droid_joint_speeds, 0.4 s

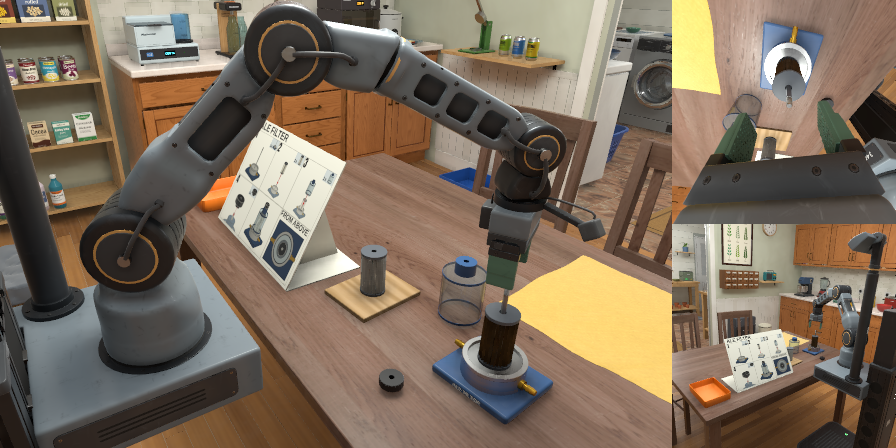R joints 26 35 83 1 62 -143, 532 -228 970, 1 0 -100, -89 -45 -1, 76. Torso joints 483. Base. Camera -29 -635 1358, 48 76 -45, 85 -53 0

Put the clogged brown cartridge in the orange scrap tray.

[0.05, 0.23, 0.10, 0.01, -0.32, -0.02, 0.19, 0.000, 0.000, 0.000, 0.000]
